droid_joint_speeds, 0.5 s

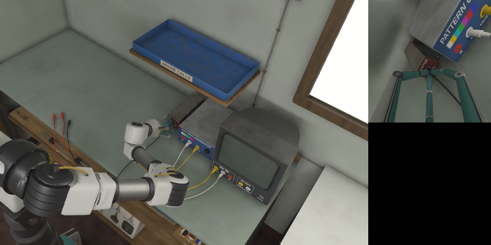R joints 59 32 -100 92 -5 -61 -79, 731 -84 47, 84 -1 -55, -55 0 -84, 5, tips 0 -8 198, 8 5 199, -8 4 198. Torso joints 394. Base. Camera -183 -690 1283, 58 34 -74, 57 -81 8

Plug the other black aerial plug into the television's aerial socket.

[0.00, 0.00, 0.00, 0.00, 0.00, 0.00, 0.00, 0.87, 0.000, -0.012, 0.001, 0.014, 0.008, 0.003, -0.014, 0.008, 0.003, 0.000, 0.000, 0.000, 0.000]
